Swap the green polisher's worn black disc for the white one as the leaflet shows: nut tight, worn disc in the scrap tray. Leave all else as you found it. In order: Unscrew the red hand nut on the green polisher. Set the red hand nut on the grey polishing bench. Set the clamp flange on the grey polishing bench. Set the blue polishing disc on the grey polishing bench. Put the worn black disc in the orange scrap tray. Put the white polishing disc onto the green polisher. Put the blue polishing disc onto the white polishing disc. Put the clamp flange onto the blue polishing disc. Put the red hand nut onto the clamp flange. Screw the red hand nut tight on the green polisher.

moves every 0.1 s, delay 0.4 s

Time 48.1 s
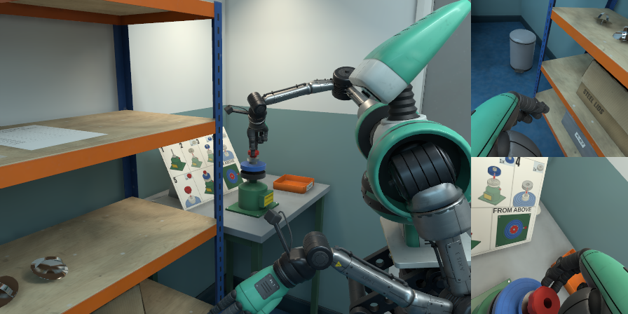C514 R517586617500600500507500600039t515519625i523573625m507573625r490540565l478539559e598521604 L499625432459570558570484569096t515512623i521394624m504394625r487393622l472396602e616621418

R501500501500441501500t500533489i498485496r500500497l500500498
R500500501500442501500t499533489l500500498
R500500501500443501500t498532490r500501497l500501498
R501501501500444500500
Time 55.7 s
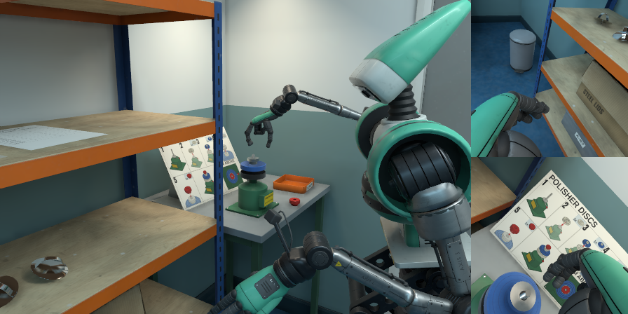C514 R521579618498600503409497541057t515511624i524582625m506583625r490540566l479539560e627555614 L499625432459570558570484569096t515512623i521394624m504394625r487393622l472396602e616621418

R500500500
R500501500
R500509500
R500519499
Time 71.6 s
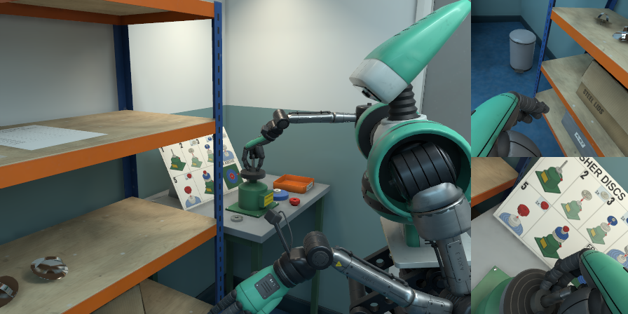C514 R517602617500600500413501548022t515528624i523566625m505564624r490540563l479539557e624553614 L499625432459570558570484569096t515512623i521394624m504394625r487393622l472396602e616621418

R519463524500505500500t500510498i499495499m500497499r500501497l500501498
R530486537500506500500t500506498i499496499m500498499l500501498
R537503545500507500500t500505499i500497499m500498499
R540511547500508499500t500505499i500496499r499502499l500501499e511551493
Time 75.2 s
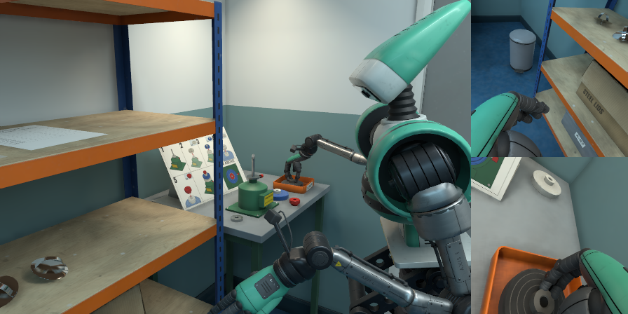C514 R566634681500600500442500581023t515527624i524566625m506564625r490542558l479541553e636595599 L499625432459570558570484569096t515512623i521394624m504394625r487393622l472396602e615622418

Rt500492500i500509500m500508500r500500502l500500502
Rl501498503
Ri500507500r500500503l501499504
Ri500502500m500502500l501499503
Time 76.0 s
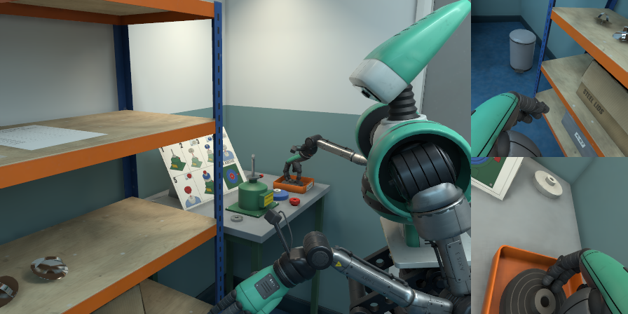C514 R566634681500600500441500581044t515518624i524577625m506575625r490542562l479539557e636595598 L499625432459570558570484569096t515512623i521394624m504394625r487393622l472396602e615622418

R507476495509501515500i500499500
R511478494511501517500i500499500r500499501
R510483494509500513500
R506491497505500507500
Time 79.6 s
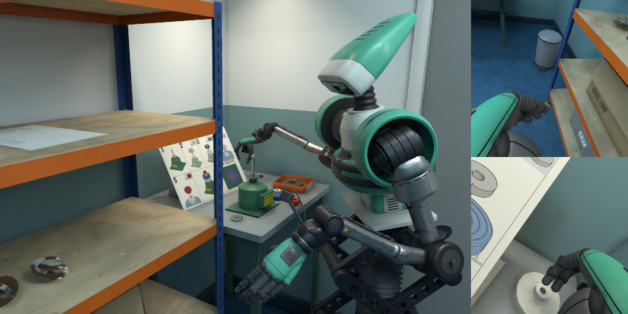C514 R507620718482598505420482557044t515517624i524576625m506576625r490541566l479539560e602598651 L510625457445571544549485586096t515512623i521394624m504394625r487393622l472396602e626622474

R495498509
hold
hold
R500500500500500500500
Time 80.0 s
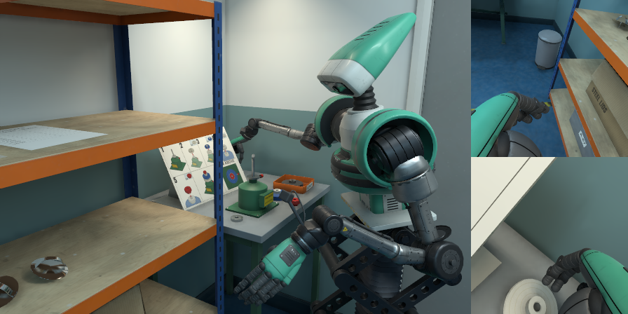C514 R498623727499600499412500547044t515517624i524576625m506576625r490541566l479539560e584581661 L510625457445571544549485586096t515512623i521394624m504394625r487393622l472396602e626622474

hold
hold
R500513503
R500527505
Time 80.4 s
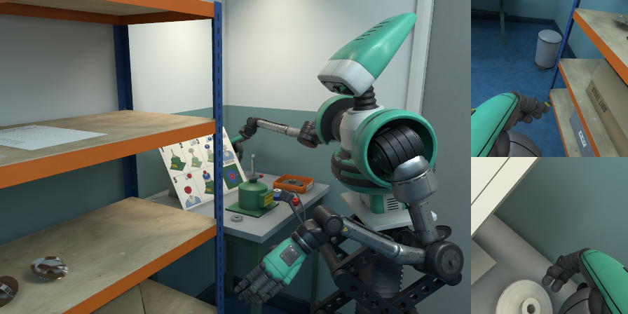C514 R497623729500600500411500546044t515517624i524576625m506576625r490541566l479539560e580578661 L510625458445571545549485586096t515512623i521394624m504394625r487393622l472396602e626622474

R500533504
R499526502t500503500i500497500m500497500
R500514501501499500500t500508500i500491500m500492500
R500505500t500503500i500498500m500499500
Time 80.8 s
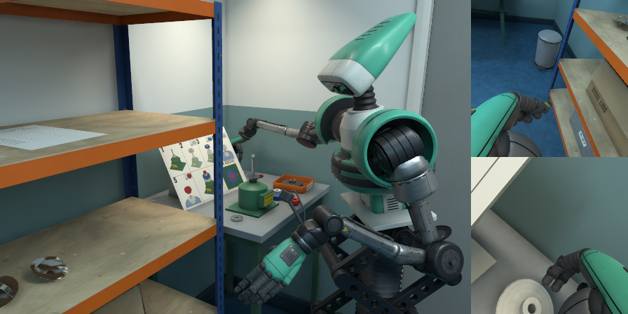C514 R497626729500600500411500546044t515517624i524576625m506576625r490541566l479539560e579578661 L510625457445571545549485586096t515512623i521394624m504394625r487393622l472396602e626622474

Rt501513498i499494499m500495499r500500499l500500499
R500500500500501500500t500503500i500496500m500496500r500500501l501500500
Rt500503500
Rt500495500i500501500m500496500l500500501
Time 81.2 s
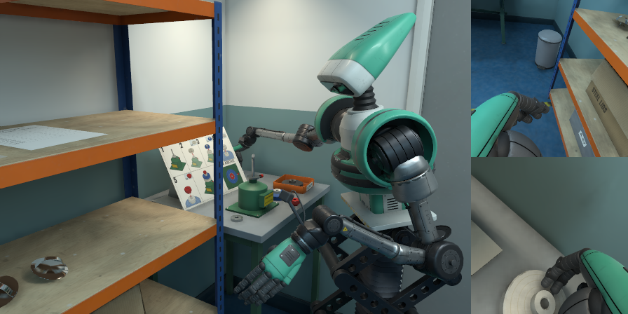C514 R497635730500600500411500546034t515522624i524571626m506571625r490541566l479539560e575581659 L510625458445571544549485586096t515512623i521394624m504394625r487393622l472396602e626622474

Rt501510497i499495498m500496498r500500499l500500499
Rt502523493i499489497m500492496r500500497l500500497
Rt502524493i499489497m500491496
R500491500t502520494m500492497r500500497l501500497
R501477499i498488497m500491497r500500497
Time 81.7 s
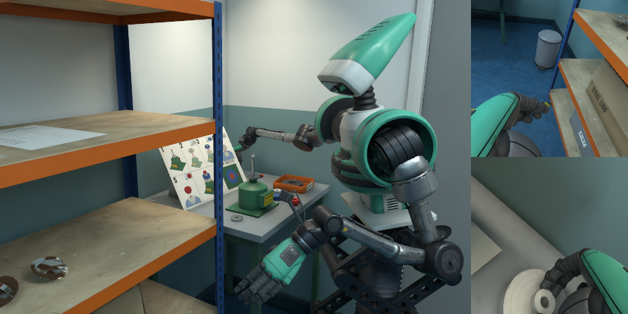C514 R497635730500600500411500546027t515525624i524568626m506567625r490541566l479539560e575581659 L510625458445571544549485586096t515512623i521394624m504394625r487393622l472396602e626622474

R505467494500499500500l501501498
R512465486500497500500i499489497r500500497l500500498e528501505
R518466479499496500500t502520494i499489497m499491497l500500498e533508502
R525468472499496500500r499500497l500500498e537516497
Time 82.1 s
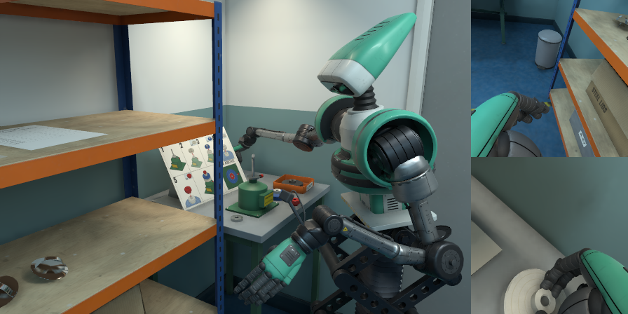C514 R497634730500600500411500546022t515530623i524567625m506566624r490541563l479539557e575581659 L510625458445571544549485586096t515512623i521394624m504394625r487393622l472396602e626622474

R531470466499495500500
R533474467500496499500t502516495m500492497r500501498l500501498
R529478472499497499500t502513496i499491498m500493498r500501498
R518487482499498499500t501511497i499492498m500494498l500501499
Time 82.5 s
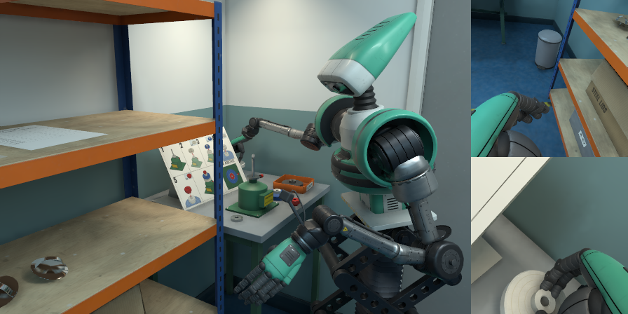C514 R501621726500600500410499544021t515530623i524566625m506565624r491540560l479539554e585581661 L510625458445571544549485586096t515512623i521394624m504394625r487393622l472396602e626621474

Rt501510497i499493498m500495498r500501499l500501499
R501500499t501509498i499494499m500496499
Rt501508498m500497499r500502499
Ri500495499
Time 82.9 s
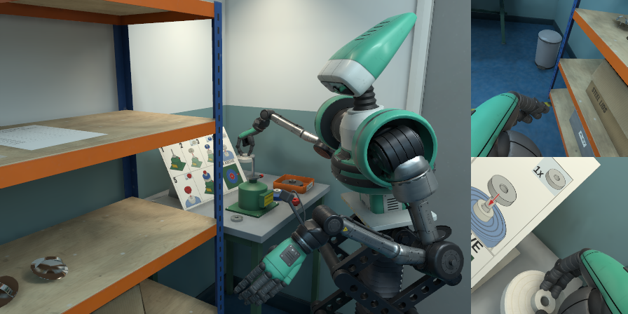C514 R513610713500600501408499539020t515530623i523566625m506565624r490541557l479540552e599589657 L510625457445571545549485586096t515512623i521394624m504394625r487393622l472396602e626622474

Rt501508499 B500501499
Rt501507499i500496499m500498499 B499507495
Rt501506499 B497518488
Rt501505499i499497499m500499500 B494530479
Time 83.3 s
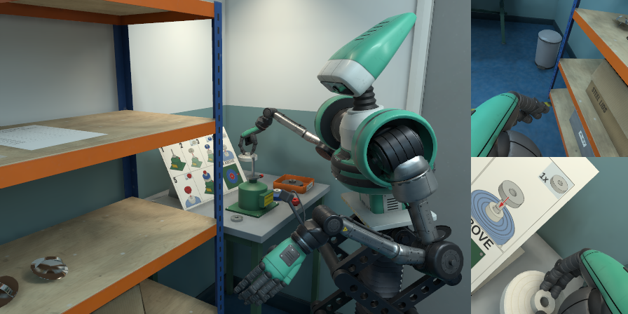C514 R515609712500600500408500538022t515529624i523566625m506565625r490542556l478541551e600590657 L510625458445571544549485586096t515512623i521394624m504394625r487393622l472396602e626622474

Rt501504499i499498499m500499500r500499501l500500501 B493540472
Rt501503499r500499502l500500502 B492547467
Rr500499503l501499503 B492553464
Rt501505499i500497499 B491556461
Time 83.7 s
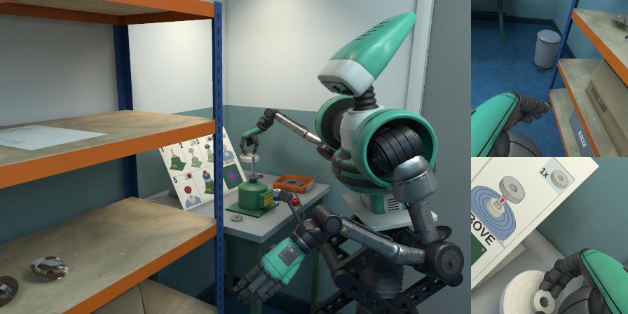C514 R518610711500600500408501539022t515528624i524566625m506565625r490543556l478541551e602590654 L509625457446571545551485585096t515512623i521394624m504394625r487393622l472396602e626622471

Rt501509498i500495499m500497499r499500500l501500500 B491557460
Rt501512497i499494499m499495498r499501498l500501499 B491556461
Rl500501498 B491552464
Ri499493498r500501498 B492545468
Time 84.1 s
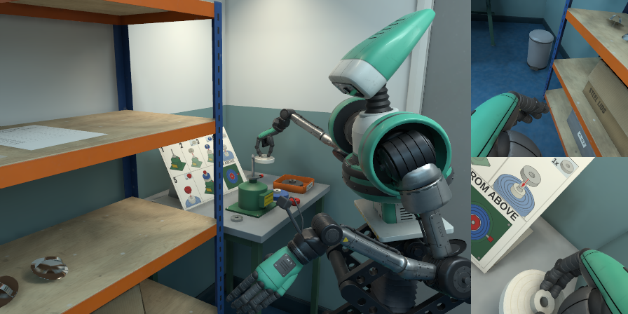C514 R537609700500600500412500547024t515527624i523567625m506566625r490542558l478541553e616590636 L507625447450571550558485580096t515512623i521394624m504394625r487393622l472396602e624622452

Rt501510498m500496499 B494536474
R500502502l500500499 B496526482
Rt501509498i499494499 B497515490
Rt501509498i499495499m500497499
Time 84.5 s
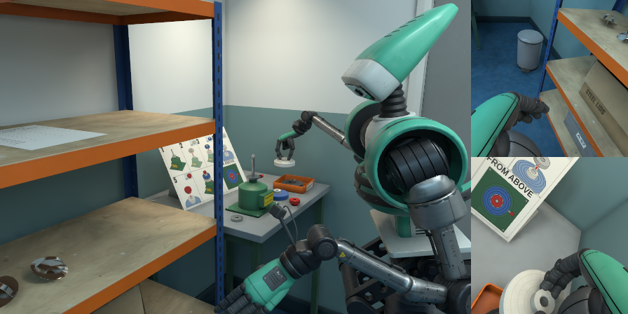C514 R559609684500600500417500556022t515529624i523567625m506565625r490543557l478541552e631590613 L502625437455570555566485573096t515512623i521394624m504394625r487393622l472396602e619622429

Rt501507498i499496499m500498499
Rt501506498m500499499l500500501
Rt501505499i500497499r500499501l501500502
Ri500496499r500499502
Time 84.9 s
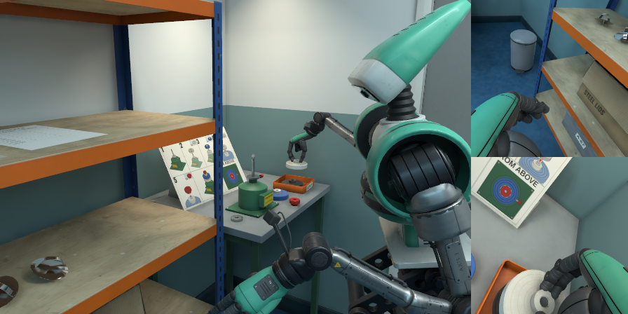C514 R569609675500600500421500561022t515528624i524566625m506565625r490543556l478542551e637590601 L498625431459570558570484570096t515512623i521394624m504394625r487393622l472396602e615622418

Rt501509498i500494499m500496499
Rt501512497i499493499r500501500l500500499
Rt501511497r500501498
Rt501510497i499494498
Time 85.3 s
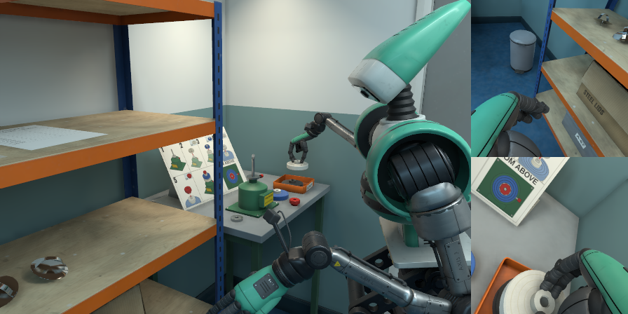C514 R570609676500600500421500561023t515528624i523566625m506565625r490543557l478541552e638590600 L498625432459571557570485570096t515512623i521394624m504394625r487393622l472396602e615622418

Rt501507499i499495499m500498500
R500497499t501506499i499496499m500499500
R499485499t501505499r500500501l501500501
R497471497t501504499i500496499r500499502
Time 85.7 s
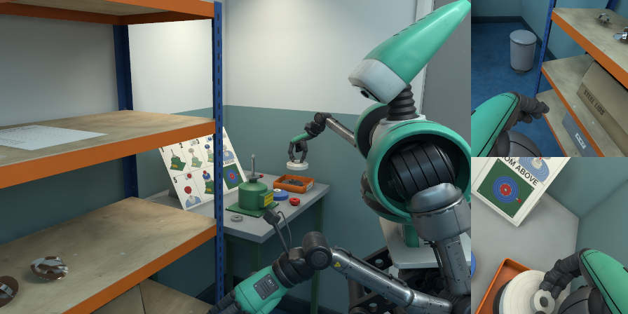C514 R570609676500600500421500561022t515529624i524566626m506565625r490543557l478541552e638590600 L499625432459571557570485570096t515512623i521394624m504394625r487393622l472396602e615622418

R489460488500499500500t501503499i500497499m501500500r500499503l501499502
R481456478500498500500r500499503l500499503
R473456470500497500500t501503500r500499503l500499503
R469459466500497500500t501505499m500498499
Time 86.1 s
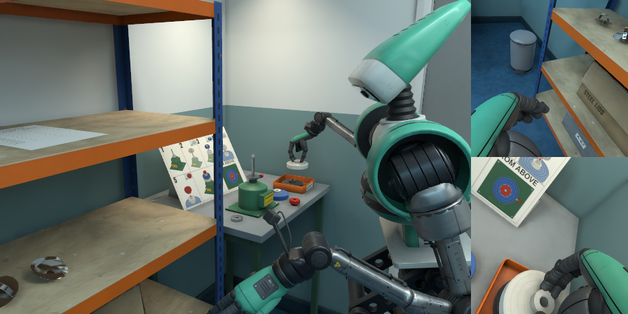C514 R570608676500600500421500561023t515528624i523566626m506565625r490543556l478541551e637590601 L499625432459571557570485570096t515512623i521394624m504394625r487393622l472396602e615622418

R466464464499497500500t501507499i499496499m499497499l501500500
R465466462499497500500r500500499
R464471460500497500500t500506498m500498499l500500499
R462476458500497500500t500505499m500499500e493474510
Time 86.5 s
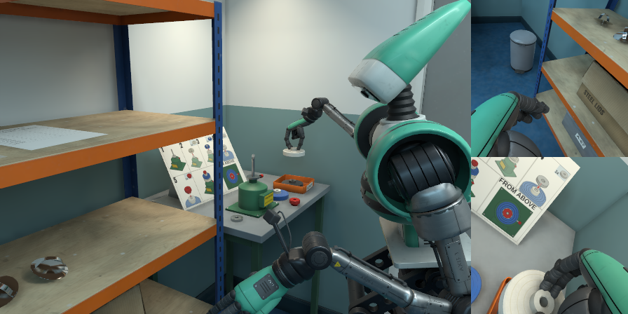C514 R563591668500600501419500559024t515527624i524566625m507566625r490541560l478540555e635584604 L499625432458571557570485570096t515512623i521394624m504394625r487393622l472396602e615622418

R461484457500497500500t500504499i500497499e494473509
R459490456499497501500t501506499i500496499e491470509
R459495455499497501500m500498499e489468508
R459498455499497501500i499496499r500501499e489462507
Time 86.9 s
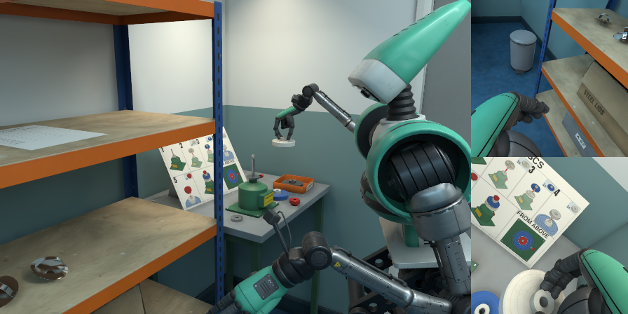C514 R549578653500600501417500556023t515528624i524566625m506565625r490541560l479540555e631577609 L498625432458571557570485570096t515512623i521394624m504394625r487393622l472396602e615622418

R460500457500497501500
R463503460500497501500
R472509470500497501500
R482514480
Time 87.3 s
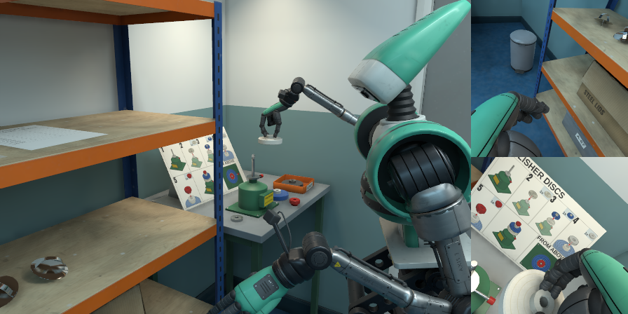C514 R533573635501600500415501553023t515528624i524566625m506565625r490541560l478540554e628564612 L499625432459571557570485570096t515512623i521394624m504394625r487393622l472396602e615622418

R491511491
hold
hold
hold
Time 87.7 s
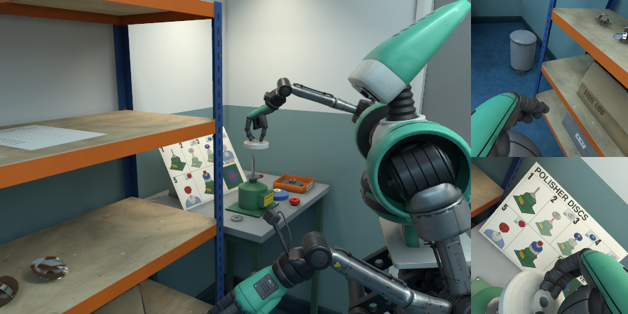C514 R519575619501600501413500549023t515528624i524566625m506565625r490542559l478540554e622549614 L498625432458571557570485570096t515512623i521394624m504394625r487393622l472396602e615622418

hold
R500500500
hold
R501503500
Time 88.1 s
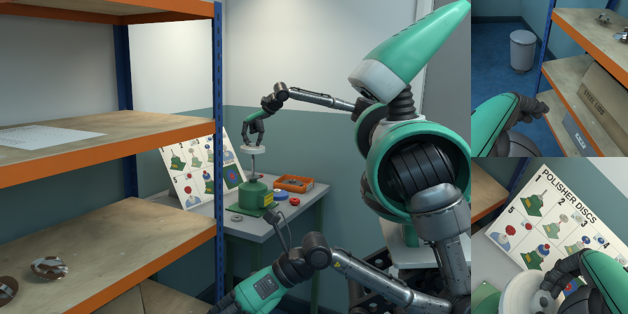C514 R517578617500600500413500549023t515528624i524566625m506565625r490542559l478540554e621547614 L499625432459571557570485570096t515512623i521394624m504394625r487393622l472396602e615622418

R502506500
R502509500
R502510501
R501513500
R500516500
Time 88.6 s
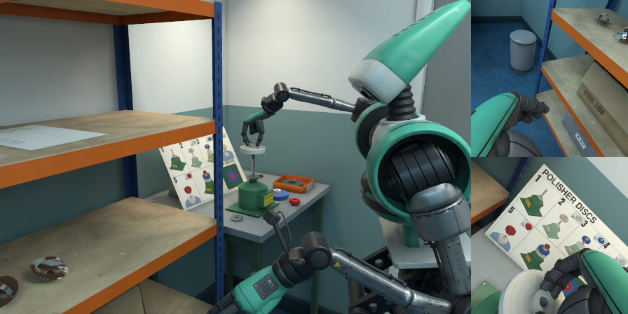C514 R517578617500600500413500548023t515528624i524566625m506565625r490542559l478540554e622548614 L498625432459571557570485570096t515512623i521394624m504394625r487393622l472396602e615622418

R500512500
hold
hold
hold
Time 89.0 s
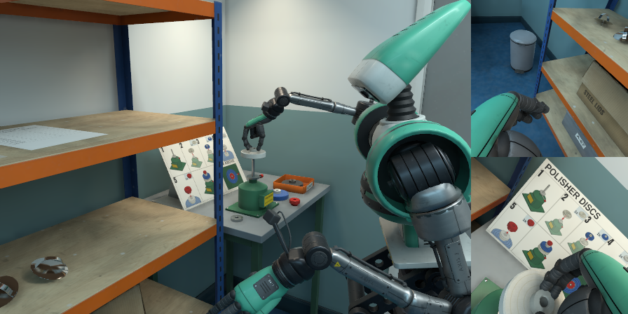C514 R518583617500600500413500548023t515528624i524566625m506565625r490542559l478540554e623550614 L499625432459571557570485570096t515512623i521394624m504394625r487393622l472396602e615622418

hold
hold
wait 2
R500512500
R500526500
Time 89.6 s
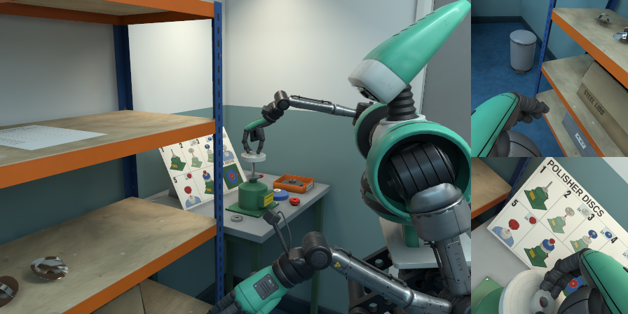C514 R518585617500600500413500549023t515528624i524566625m506565625r490542559l478540554e623552614 L498625432459571557570485570096t515512623i521394624m504394625r487393622l472396602e615622418

R500535500
R500534500
R500527499
R500519499t500505499i500497500m500499500
R500509500t500502500i500499500
Rt500499500i500501500m500501500
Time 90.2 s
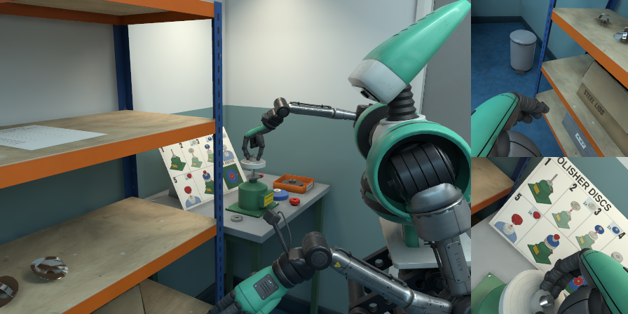C514 R517594617500600500413500549023t515528624i524566625m506565625r490542559l478540554e624554614 L499625432459571557570485570096t515512623i521394624m504394625r487393622l472396602e615622418

hold
Rt500498500i500502500m500502500
Rt500498500i500502500m500503500
Rt500495500i500505500m500506500r500500501l500500501
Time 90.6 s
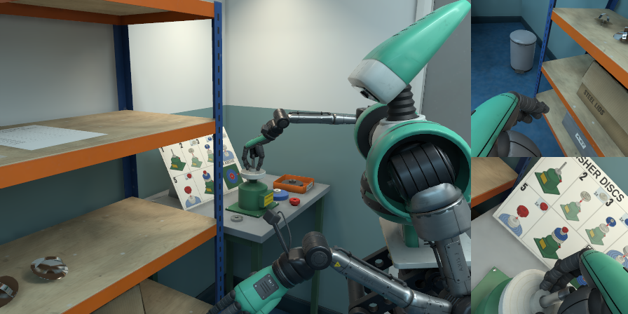C514 R517602617500600500413500548024t515527625i524567626m506565625r490542559l478540554e624556614 L499625432459571557570485570096t515512623i521394624m504394625r487393622l472396602e615622418

Rt500492500i500507500m500508500r500500502l500499502
Rm500507500l501499503
Rr500500502l501499503
R500495499r500500502
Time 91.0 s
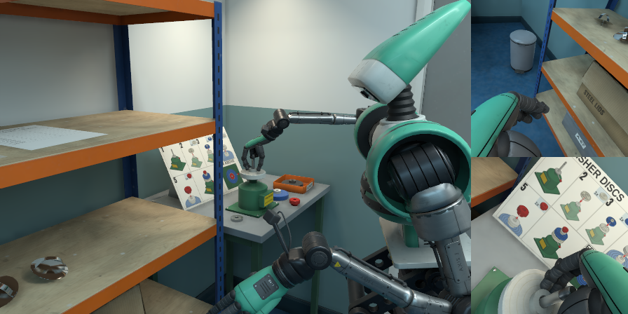C514 R517602617500600500413500548029t515525625i524570626m506568625r490542559l478540554e624556614 L499625432459571557570485570096t515512623i521394624m504394625r487393622l472396602e615622418

R500483499l500500502
R500467500r499500502
R500453500
R504450503502501502500l500500501
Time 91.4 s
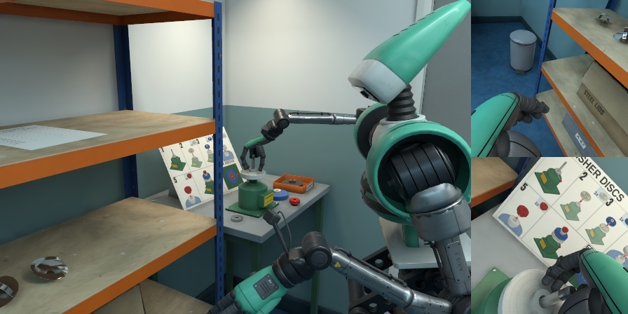C514 R517602617500600500413500549044t515517625i524576626m506576625r490542562l479539558e624556614 L499625432459571557570485570096t515512623i521394624m504394625r487393622l472396602e615622418

R514464513507502506500r500499501
R524485523511503511500
R528504528514503513500
R528517528515504514500r500499501e531572472
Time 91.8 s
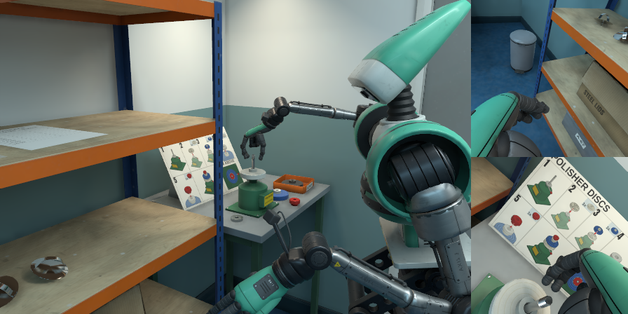C514 R517588617499600500413499549044t515517625i524576626m506576625r490542564l479539559e624554614 L498625432459571557570485570096t515512623i521394624m504394625r487393622l472396602e615622418

R528528527514504513500e535562464
R528535527511505510500
R527543528504505505500
R523547527497505498500
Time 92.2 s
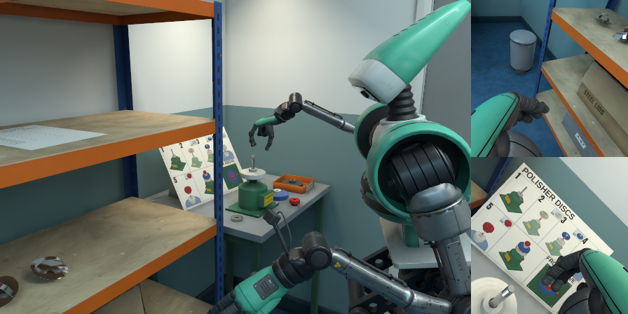C514 R526583627484597516416478550044t515517625i524576626m506576625r490541565l478539560e630572610 L499625432459571557570485570096t515512623i521394624m504394625r487393622l472396602e615622418

R517545523490504492500
R512540519486504488500
R510537517484504487500
R510536515485504487500e491485515
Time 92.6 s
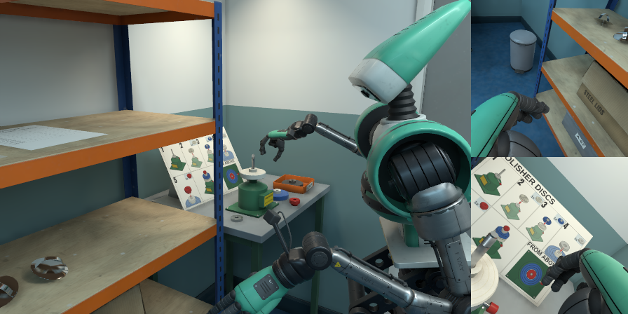C514 R536597638474593527423464552044t515517625i524576626m506576625r490540566l478539560e643593596 L499625432459571557570485570096t515512623i521394624m504394625r487393622l472396602e615621418

R509532514488503490500e493487512
R508526511492502493500
R505514506
R502504501499501499500
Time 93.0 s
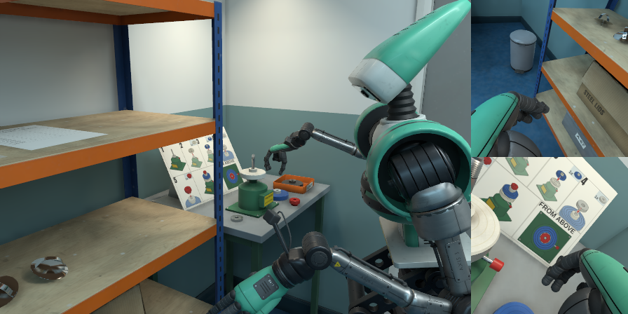C514 R541614645491599510422487561044t515517625i524576626m506576625r490540566l478539560e642592597 L498625432459571557570485570096t515512623i521394624m504394625r487393622l472396602e615621418

hold
hold
R500514499
R500528499
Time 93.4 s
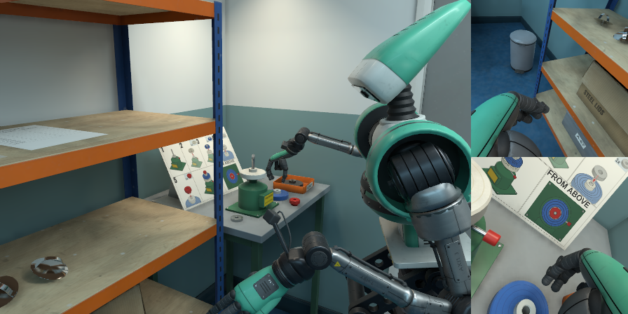C514 R544623649500600500423500564044t515517625i524576626m506576625r490540566l478539560e640588600 L498625432458571557570485570096t515512623i521394624m504394625r487393622l472396602e615622418

R500533499
R500525500t500504500i500496500m500497500
R500515499500499500500t500509500i500494500m500491500
Rt500507500i500494500m500490500
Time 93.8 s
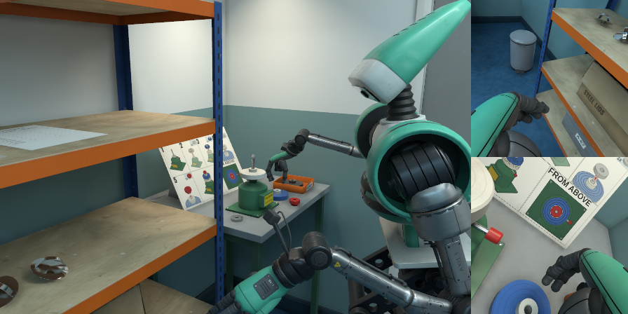C514 R544626648500600500423500564044t515517625i524576626m506576625r490540566l478539560e640589600 L499625432459571557570485570096t515512623i521394624m504394625r487393622l472396602e615622418

Rt500505500i500494500m500495500
Rt500501500i500497500
Rt501513497i499493498m500495498r500500499l501500499
R500499500500501500500t502525492i498488496m500488495r500500497l501500497
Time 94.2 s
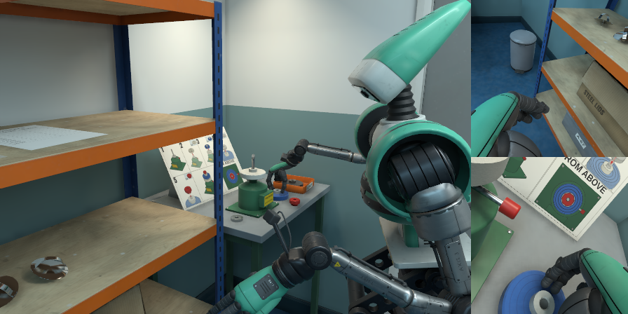C514 R544635648500600500423500564034t515523625i524572626m506571625r490540566l478539560e641592598 L499625432459571557570485570096t515512623i521394624m504394625r487393622l472396602e615622418

Rt503528490i498486496m499486495
R500499500t502524492m499488496r500500497l501500497
Rt502521493i499488496m500490496r500500497l501501497
R500492500t502518494i499490497m500492497
